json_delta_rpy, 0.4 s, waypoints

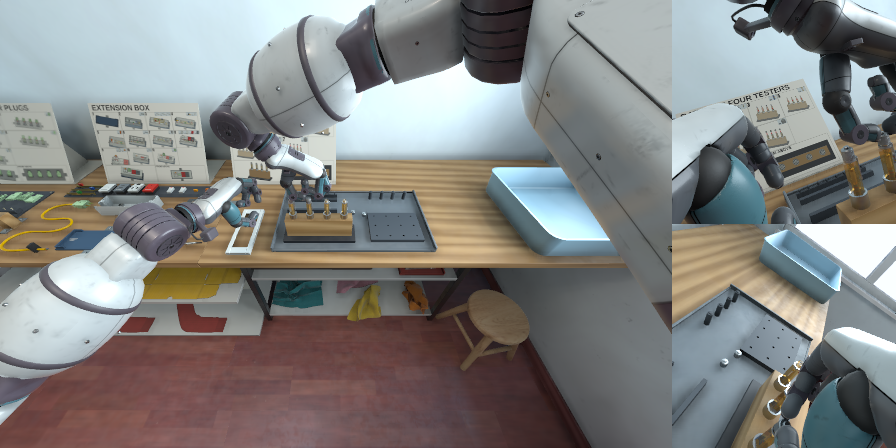R 715 75 153, 0 -1 -100, 1 -100 1, 1, tips 23 42 134, 27 72 136, 9 56 79. L 703 217 134, 45 -39 -80, -85 7 -51, 10, tips 24 -36 133, 26 -80 135, 9 -54 93. Base. Head 0 45. Camera 232 0 544, 71 0 -71, 0 -100 0

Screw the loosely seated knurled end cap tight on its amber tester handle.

{"right": {"position": {"x": 1.3, "y": -2.5, "z": 0.9}, "rotation": {"roll": -0.1, "pitch": 0.3, "yaw": 41.0}, "grip": 0.04, "thumb": {"thumb_x": 0.9, "thumb_y": -2.0, "thumb_z": 0.0}, "index": {"index_x": -1.0, "index_y": 3.5, "index_z": 0.0}, "middle": {"middle_x": 0.0, "middle_y": -1.1, "middle_z": 11.5}}, "left": {"position": {"x": -0.4, "y": -0.2, "z": 0.3}, "thumb": {"thumb_x": 0.0, "thumb_y": 0.3, "thumb_z": 0.3}, "index": {"index_x": -0.4, "index_y": 0.1, "index_z": -0.1}, "middle": {"middle_x": 0.0, "middle_y": 0.0, "middle_z": 0.1}}, "base": {"forward": 0.1, "left": 0.1, "turn_left": 0.0}}
